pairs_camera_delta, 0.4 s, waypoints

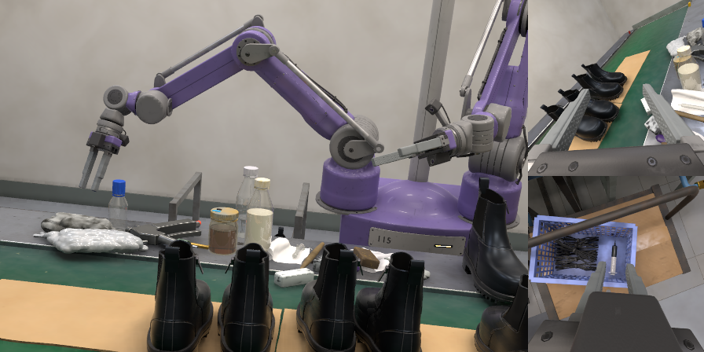R -456 24 2089, -30 94 -16, -86 -19 48, 30. L 253 -39 1599, -85 22 -48, -45 19 88, 80. Camera 1310, 8 -97 -23

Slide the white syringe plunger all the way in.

done
